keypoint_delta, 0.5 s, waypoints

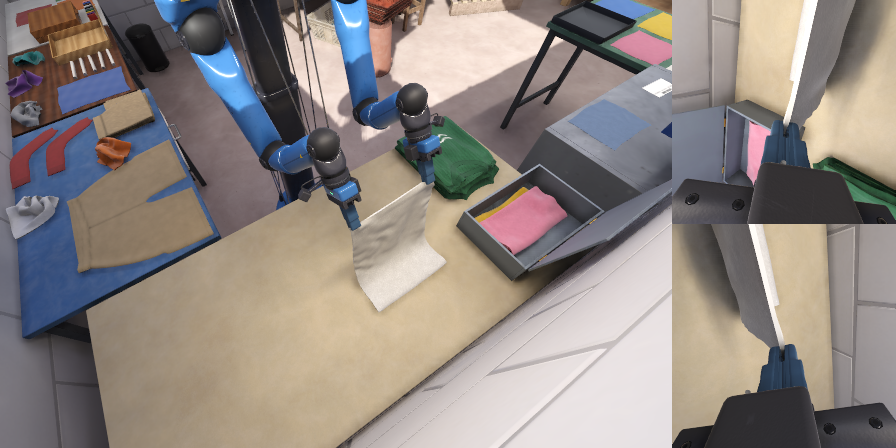R 7 680 414, 29 85 -43, 47 -52 -72, 4. L 223 680 557, 28 86 -43, -47 52 71, 3. Base. Camera 1792, -5 85 52, 100 6 0

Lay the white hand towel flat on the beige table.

R434625601479515531486517522 L434626601481515529487517519
